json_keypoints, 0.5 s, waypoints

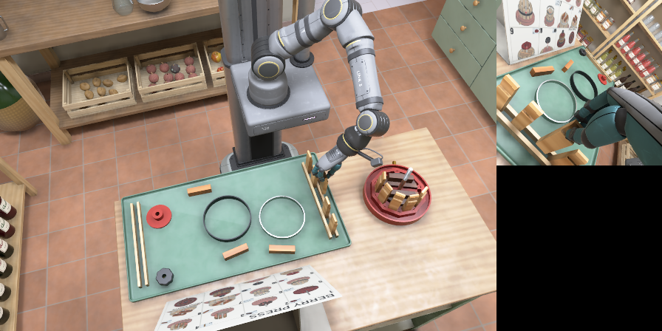R 449 65 152, 0 0 -100, 5 -100 0, 3, tips 13 33 105, 17 50 106, 3 49 105. Base. Camera 942 -228 1128, -51 8 -85, 24 97 -5
{"arm": {"points": [448.7, 65.2, 272.0, 448.1, 76.9, 152.0, 449.1, 53.7, 151.9], "thumb": [12.5, 33.3, 104.7], "index": [17.1, 49.7, 105.7], "middle": [2.8, 48.8, 105.2]}, "base": [0.0, 0.0, 0.000]}

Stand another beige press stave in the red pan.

{"arm": {"points": [403.3, 245.1, 294.8, 398.8, 250.6, 174.5, 410.5, 234.4, 175.0], "thumb": [12.4, 44.9, 100.7], "index": [16.9, 43.8, 103.8], "middle": [3.3, 43.8, 103.0]}, "base": [-0.1, -0.2, 0.000]}
